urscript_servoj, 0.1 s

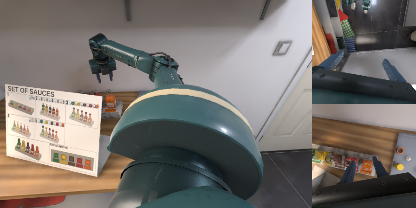R joints 66 76 -52 65 -114 81 35, 473 -677 1060, 25 -29 -92, -75 -66 0, 47. L joints 135 35 -113 86 125 -98 46, 459 189 1254, 0 0 -100, 0 100 0, 110. Torso joints 454. Base. Head -76 36. Camera 51 -85 1398, 20 -78 -59, -97 -25 0
servoj([1.1477, 1.3266, -0.9152, 1.1331, -1.9917, 1.4220, 0.6048]) # right
rq_move(145) # right
servoj([2.3536, 0.6113, -1.9703, 1.5069, 2.1868, -1.7032, 0.8069]) # left
rq_move(0) # left
set_torso([0.454])
set_base([0.000, 0.000, 0.0000])
set_head([-1.3223, 0.6326])

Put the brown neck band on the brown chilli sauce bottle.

servoj([1.0210, 1.4618, -0.9341, 1.1924, -1.9038, 1.2985, 0.6488]) # right
set_base([0.000, 0.000, 0.0001])
